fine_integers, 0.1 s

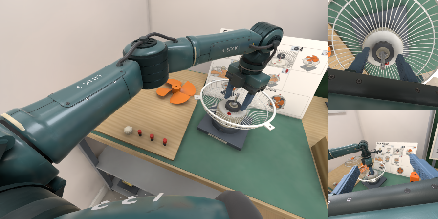R 336 -330 1255, 86 50 -7, 50 -86 8, 110. L 563 -42 996, 0 0 -100, -62 -79 0, 60. Base. Head 23 45. Camera 105 32 1343, 66 28 -70, 39 -92 0
33602,-32987,125509,-20057,-6268,-19118,11000,56346,-4150,99627,-29664,10260,-17,5966,0,0,0,3992,7784

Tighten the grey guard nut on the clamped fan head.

33601,-32986,125509,-20058,-6268,-19118,11000,56307,-4058,99427,-30198,8562,-15,5801,-1,15,3,3977,7782
